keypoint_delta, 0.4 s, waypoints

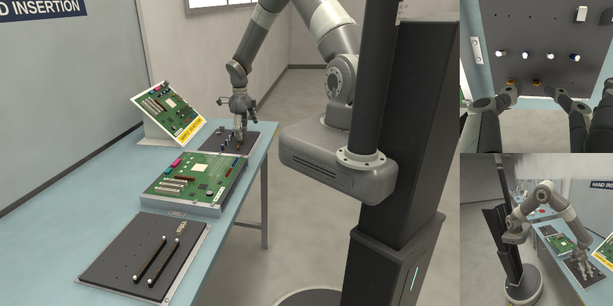R 22 510 1198, 0 100 0, 31 0 95, 40, tips 0 -39 176, 30 125 157, 0 25 178, -30 124 157. Base. Camera 575, -3 45 89, 100 6 0

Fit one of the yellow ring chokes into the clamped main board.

R500502500504501513497500492t500511500i500500499m500500500r500501500 B500500500
